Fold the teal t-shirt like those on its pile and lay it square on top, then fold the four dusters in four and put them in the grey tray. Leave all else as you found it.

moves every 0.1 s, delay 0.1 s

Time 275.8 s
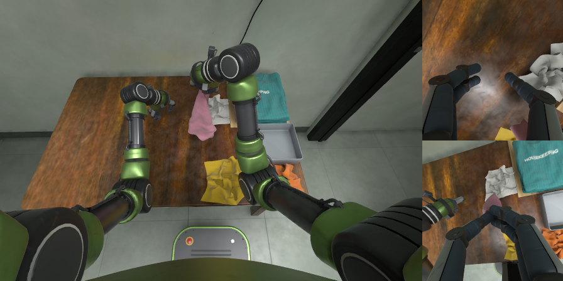C560 R491620369494588547599511493000t500493645i512503647m488503647e532640291 L440679389492597523587496550039t500529646i512473646m488472647e437647283 E500560

R487499491499506502500 L480501497
R483499488499508502500 L475501496500498500500
R478499486499509502500 L469502494
R476499484499511503500 L465502492500498500500
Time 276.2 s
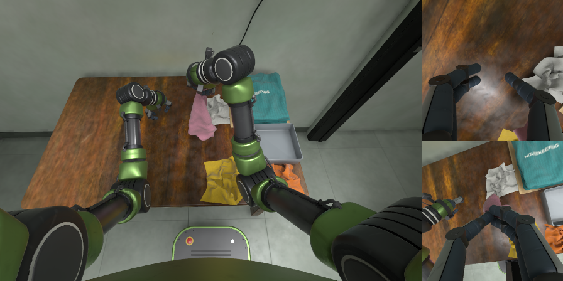C560 R487620367495588546598512486000t500493645i512503647m488503647e529641289 L434679388491597523586495551039t500529646i512473646m488472647e435647283 E500560

R473499482499512503500 L463503490500498500500
R472499480499512503500 L462503488500498500500
R471499479499512503500 L463503485499497500500
R472499478499511503500 L465503483
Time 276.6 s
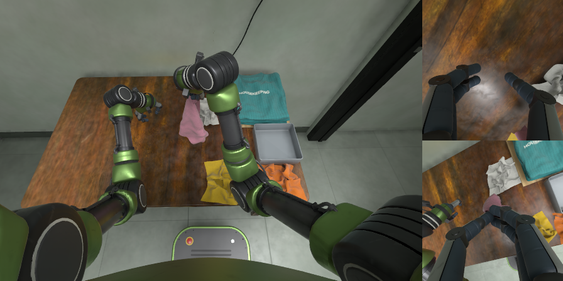C560 R478620362499589545595515474000t500493645i512503647m488503647e524641286 L423681385491597523585495553039t500529646i512473646m488472647e432647281 E500560

R473499478499510504500 L468503482499497500500
R475500478500508503500 L471504481
R476501478500507503500 L473504480500497500500
R476503477501506503500t500509496 L475504479499497499500
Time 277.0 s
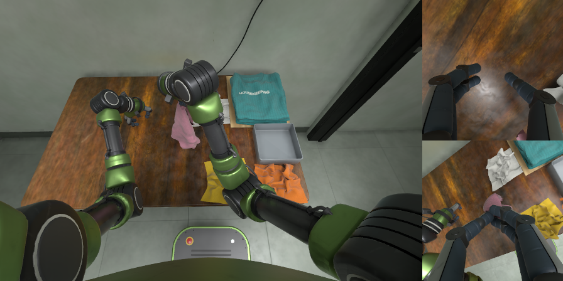C560 R470620355500589545592518464000t500493645i512503647m488503647e519641282 L412682380491597522583495555039t500529646i512473646m488472647e429648278 E500560

R475506475500505503500 L477504477499497499500
R475510473501504503500 L479503477499497499500
R476513473501504503500 L482503476499497500500
R478516474 L485504474499497500500
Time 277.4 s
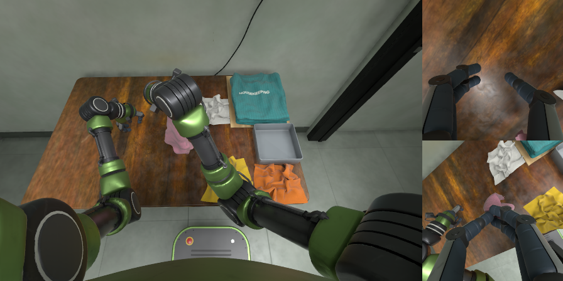C560 R462622348500589545589520459000t500493645i512503647m488503647e517643276 L405683373491597521582495558039t500529646i512473646m488472647e428650273 E500560

R482517478500503502500 L487505471499497500500
R487519483500502502500 L488504470499497500500
R493521490499502502500 L490504470499497500500
R498521496 L493503472
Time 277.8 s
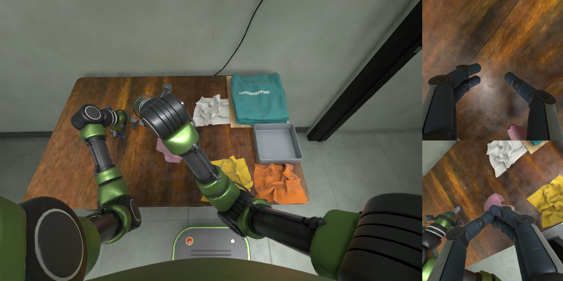C560 R456628341500589545587522456000t500493645i512503647m488503647e518645271 L400685365491598520580495560039t500529646i512473646m488472647e429652267 E500560

R504524503498501501500 L496503475499498499500
R508526508 L498502480
R512529513497500500500 L499501487
R514531516497500500500 L499500493500499500500
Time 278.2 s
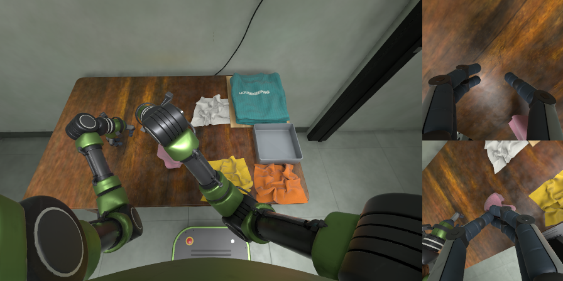C560 R456635342499590544586523455000t500493645i512503647m488503647e521647269 L399686358491598519578495562039t500529646i512473646m488472647e431653263 E500560

R515532519496501500500
R517534520496501500500
R518533521496501500500 L501499499
R519533521495501500500
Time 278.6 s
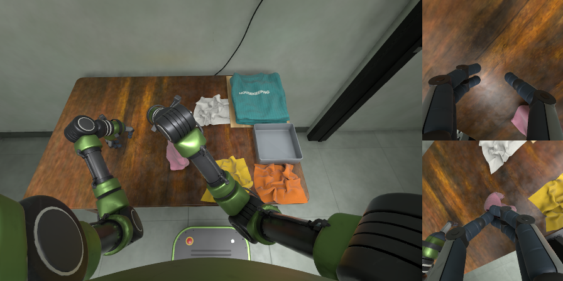C560 R461646349500592540586520453000t500493645i512503647m488503647e527649269 L398686356491598519578495563039t500529646i512473646m488472647e431653262 E500560

R521532523495500500500
R522533525494499500500
R523533527494498500500
R525533528493498500500
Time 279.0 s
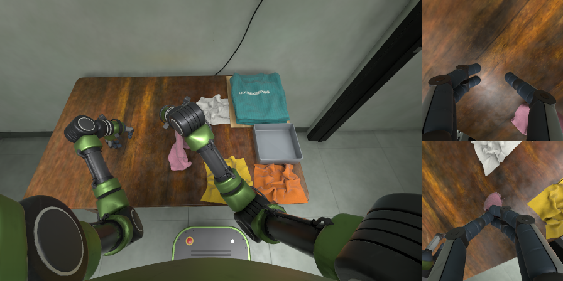C560 R467657356500594534586517452000t500493645i512503647m488503647e531649270 L398686356491598519578495563039t500529646i512473646m488472647e431653262 E500560

R526532529493497500500
R527532529493496500500
R526531528493496499500
R526530527494495498500
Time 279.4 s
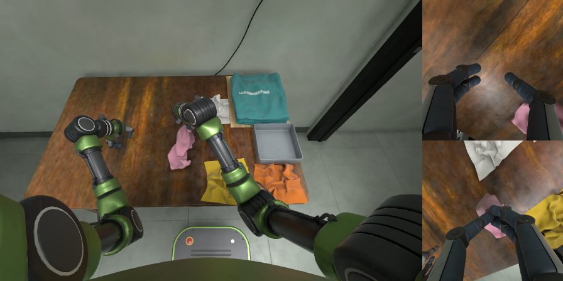C560 R475668365500596527588513454000t500493645i512503647m488503647e533648275 L398686356491598519578495563039t500529646i512473646m488472647e431653262 E500560

R524529525494495498500
R523527524495494498500
R522526522495493498500
R522524521496492497500
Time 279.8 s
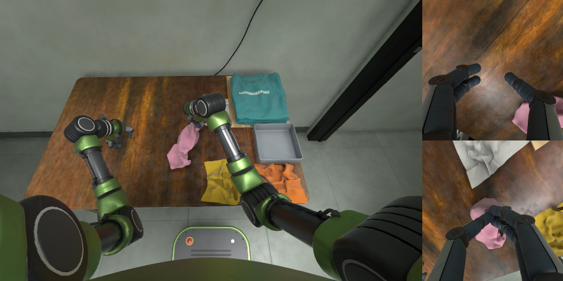C560 R481676372500598521590508458000t500493645i512503647m488503647e534647279 L398686356491598519578495563039t500529646i512473646m488472647e431653262 E500560

R521522519497492497500
R519521517497492497500
R516517515498493497500
R514515512498494498500
